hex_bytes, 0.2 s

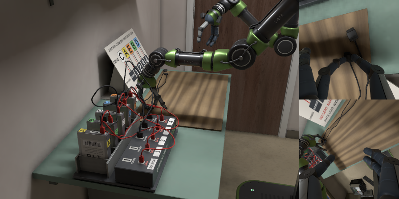R 260 421 1549, -33 92 -19, 70 38 60, 70, tips 0 -44 145, 12 43 146, -12 43 146. L -15 656 1329, 5 99 -14, -86 12 50, 50, tips 0 13 146, 12 -93 137, -12 -14 149. Base. Camera 690, -1 43 90, 100 2 0

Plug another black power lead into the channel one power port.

80080080080080080072D8008008008008008008008008007F680181B800800800B9280082A803800800800800800800800800800
